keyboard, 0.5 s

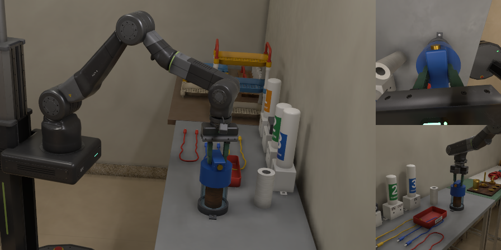R 134 722 1482, 0 100 0, -99 0 -12, 38. Camera 1743, 2 38 92, 100 -6 0

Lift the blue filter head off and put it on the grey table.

> r17 e4 x10
